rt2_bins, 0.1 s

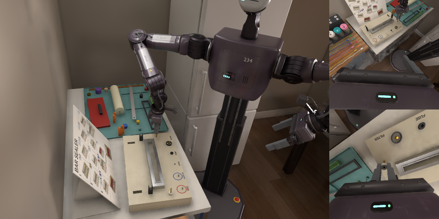R 312 -302 981, 0 -1 -100, 94 34 0, 16. L 469 218 1288, -2 -67 -74, -100 3 0, 110. Base. Camera 1234 160 1830, -75 -34 -57, -46 89 6

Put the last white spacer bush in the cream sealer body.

0 128 128 125 128 128 128 228 128 128 128 128 128 128 0 128 128 128
